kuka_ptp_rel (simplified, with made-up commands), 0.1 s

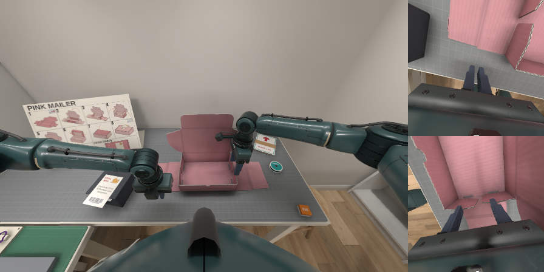R joints 79 35 -94 94 87 -79 -32, 452 -128 935, -9 7 -99, 100 4 -9, 62. L joints 83 45 -110 125 68 -76 86, 337 164 911, 5 5 -100, 2 -100 -5, 9. Torso joints 472. Base. Head 0 42. Camera 111 1 1407, 74 0 -67, 0 -100 0

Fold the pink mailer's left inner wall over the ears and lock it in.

R: PTP_REL {A1 -0.08, A2 0.09, A3 -0.22, A4 0.49, A5 -1.42, A6 0.73, A7 0.62}
R: GRIP(58.4)
L: PTP_REL {A1 0.35, A2 0.99, A3 0.17, A4 -3.10, A5 1.09, A6 0.38, A7 -4.20}
L: GRIP(9.3)
